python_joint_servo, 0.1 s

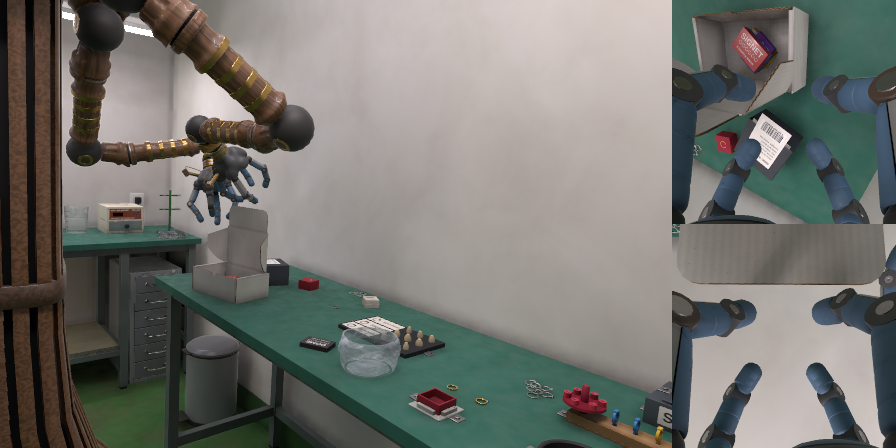R joints 7 57 -103 114 5 -91 42, 547 239 1158, 71 28 -65, 17 83 54, 74, tips 0 -47 179, 47 0 179, 0 47 179, -47 0 179. L joints -79 -42 83 112 69 -98 -13, 466 379 1054, -4 -45 -89, -90 40 -16, 75, tips 0 47 179, 47 0 179, 0 -47 179, -47 0 179. Torso joints 619. Base. Camera -51 -1320 1270, 51 85 -12, 86 -51 6
right.servo_j([0.114, 0.991, -1.790, 1.985, 0.084, -1.588, 0.725])
right.gripper.move(0.074)
right.move_thumb(0.000, -0.047, 0.179)
right.move_index(0.047, 0.000, 0.179)
right.move_middle(0.000, 0.047, 0.179)
right.move_ring(-0.047, 0.000, 0.179)
left.servo_j([-1.374, -0.727, 1.441, 1.949, 1.205, -1.715, -0.222])
left.gripper.move(0.075)
left.move_thumb(0.000, 0.047, 0.179)
left.move_index(0.047, 0.000, 0.179)
left.move_middle(0.000, -0.047, 0.179)
left.move_ring(-0.047, 0.000, 0.179)
torso.move(0.619)
base.move(0.000, 0.000, 0.000)

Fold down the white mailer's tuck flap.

right.servo_j([0.107, 1.002, -1.773, 1.939, 0.095, -1.542, 0.714])
right.move_thumb(0.000, -0.048, 0.179)
left.servo_j([-1.372, -0.723, 1.445, 1.944, 1.217, -1.715, -0.231])
torso.move(0.620)
